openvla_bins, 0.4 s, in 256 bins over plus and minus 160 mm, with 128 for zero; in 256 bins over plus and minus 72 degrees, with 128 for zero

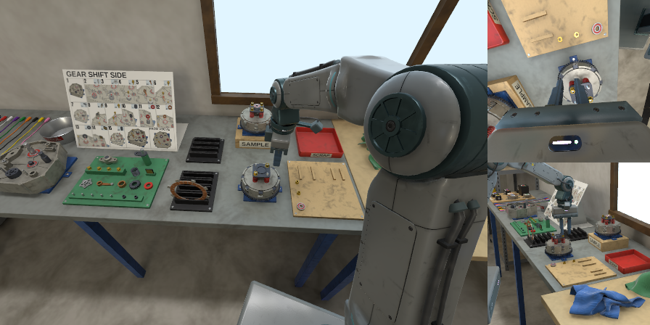R 105 -11 683, 0 69 72, -20 71 -68, 21. Base. Head 21 46. Camera 617, 0 -69 -72

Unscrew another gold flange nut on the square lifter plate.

109 128 128 128 145 146 49 128 128 128 128 128
